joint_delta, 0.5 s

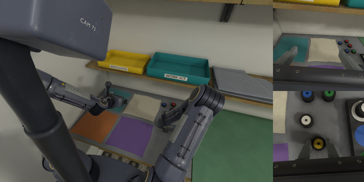R joints 4 47 3 113 -117 22 107, 521 -187 19, 47 -1 -88, -1 -100 0, 37. L joints -35 10 -4 138 -126 41 130, 452 104 283, 90 -6 -44, -7 -100 0, 110. Torso joints 468. Base. Camera -117 -180 819, 74 24 -62, 32 -95 1

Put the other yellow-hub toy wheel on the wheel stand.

R471469477507562480454491 L500500500500499500501500 B500500500
